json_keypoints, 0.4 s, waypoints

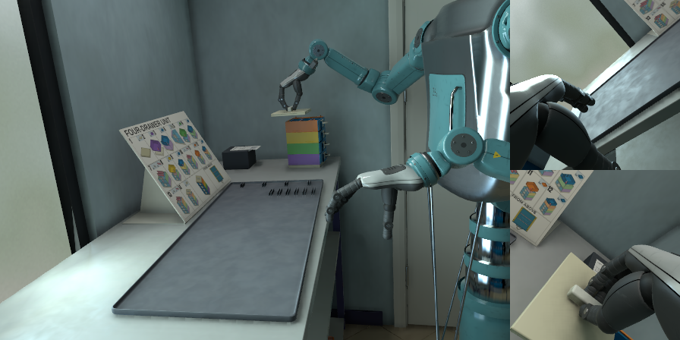R 465 -541 1038, 2 1 -100, 95 -32 1, 8, tips 15 37 123, 22 59 124, 4 61 124. L 388 243 883, 42 0 -91, -91 0 -42, 96, tips 15 12 123, 21 -106 124, 4 -106 125. Base. Camera 532 989 1184, 6 -97 -23, -99 -3 -9
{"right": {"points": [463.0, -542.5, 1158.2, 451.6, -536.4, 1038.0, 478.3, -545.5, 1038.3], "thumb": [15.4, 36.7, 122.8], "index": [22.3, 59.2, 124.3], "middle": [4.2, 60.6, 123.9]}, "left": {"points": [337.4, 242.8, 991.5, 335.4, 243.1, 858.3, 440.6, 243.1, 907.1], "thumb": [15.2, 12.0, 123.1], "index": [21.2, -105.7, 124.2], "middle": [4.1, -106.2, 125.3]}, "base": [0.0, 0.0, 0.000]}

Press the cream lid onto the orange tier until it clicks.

{"right": {"points": [417.8, -618.8, 1152.8, 410.2, -614.0, 1032.7, 428.9, -621.1, 1032.9], "thumb": [17.8, 59.1, 112.9], "index": [20.0, 41.3, 116.3], "middle": [4.5, 53.1, 120.8]}, "left": {"points": [337.6, 242.6, 991.9, 335.5, 243.0, 858.7, 440.7, 243.0, 907.5]}, "base": [0.0, 0.6, 0.000]}
